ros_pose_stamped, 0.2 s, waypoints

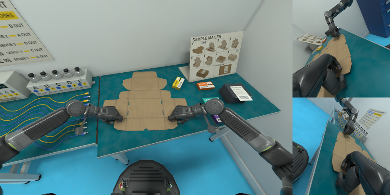R 378 -165 3, 3 17 -99, 15 97 17, 5, tips 17 32 107, 18 61 107, 6 43 74, -10 40 66, -22 39 60. L 374 170 5, 4 -17 -98, -18 97 -17, 4, tips 17 -33 107, 18 -60 108, 6 -44 74, -10 -40 66, -22 -39 60. Base. Head 0 47. Camera 115 0 570, 61 0 -79, 0 -100 0
right_pose: {position: {x: 0.3776, y: -0.1646, z: 0.0034}, orientation: {x: 0.079, y: 0.993, z: 0.086, w: 0.007}}
right_gripper: {position: 0.0049}
right_thumb: {thumb_x: 0.0171, thumb_y: 0.0320, thumb_z: 0.1067}
right_index: {index_x: 0.0181, index_y: 0.0606, index_z: 0.1073}
right_middle: {middle_x: 0.0061, middle_y: 0.0433, middle_z: 0.0739}
right_ring: {ring_x: -0.0100, ring_y: 0.0397, ring_z: 0.0662}
right_little: {little_x: -0.0217, little_y: 0.0393, little_z: 0.0597}
left_pose: {position: {x: 0.3740, y: 0.1704, z: 0.0047}, orientation: {x: -0.093, y: 0.992, z: -0.087, w: 0.011}}
left_gripper: {position: 0.0043}
left_thumb: {thumb_x: 0.0172, thumb_y: -0.0327, thumb_z: 0.1065}
left_index: {index_x: 0.0180, index_y: -0.0605, index_z: 0.1078}
left_middle: {middle_x: 0.0063, middle_y: -0.0436, middle_z: 0.0742}
left_ring: {ring_x: -0.0096, ring_y: -0.0402, ring_z: 0.0663}
left_little: {little_x: -0.0216, little_y: -0.0389, little_z: 0.0599}
base: {forward: 0.0000, left: 0.0000, turn_left: 0.000}
head: {pan: -0.001, tilt: 0.820}

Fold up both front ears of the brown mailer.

right_pose: {position: {x: 0.3764, y: -0.1333, z: 0.0514}, orientation: {x: 0.078, y: 0.993, z: 0.086, w: 0.007}}
right_gripper: {position: 0.0009}
right_thumb: {thumb_x: 0.0181, thumb_y: 0.0367, thumb_z: 0.1046}
right_index: {index_x: 0.0184, index_y: 0.0603, index_z: 0.1081}
right_middle: {middle_x: 0.0060, middle_y: 0.0433, middle_z: 0.0739}
right_ring: {ring_x: -0.0101, ring_y: 0.0399, ring_z: 0.0655}
right_little: {little_x: -0.0213, little_y: 0.0392, little_z: 0.0579}
left_pose: {position: {x: 0.3738, y: 0.1388, z: 0.0522}, orientation: {x: -0.093, y: 0.992, z: -0.087, w: 0.012}}
left_gripper: {position: 0.0000}
left_thumb: {thumb_x: 0.0182, thumb_y: -0.0367, thumb_z: 0.1046}
left_index: {index_x: 0.0183, index_y: -0.0611, index_z: 0.1072}
left_middle: {middle_x: 0.0062, middle_y: -0.0445, middle_z: 0.0742}
left_ring: {ring_x: -0.0097, ring_y: -0.0407, ring_z: 0.0661}
left_little: {little_x: -0.0214, little_y: -0.0389, little_z: 0.0597}
base: {forward: 0.0000, left: -0.0001, turn_left: 0.000}
head: {pan: -0.004, tilt: 0.818}
